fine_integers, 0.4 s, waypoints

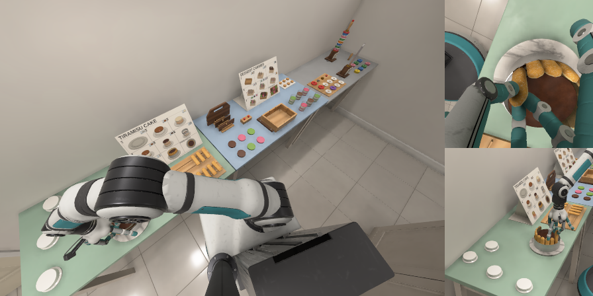R 200 608 142, -4 2 -100, 99 -13 -4, 9, tips 0 -13 147, 89 -29 145, 6 9 147, -7 10 146, -95 -31 143. Base. Camera 7 169 888, 51 -17 -84, -31 -95 0
20010,60773,14184,-23378,-20461,256,863,0,-1345,14691,8927,-2877,14466,630,897,14659,-741,1011,14633,-9534,-3069,14301,0,0,0

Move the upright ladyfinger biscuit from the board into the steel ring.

20072,60963,11184,-23372,-20468,243,0,0,-393,14191,8938,-2871,14458,221,125,14177,-367,441,14265,-10053,-3224,13907,56,24,0
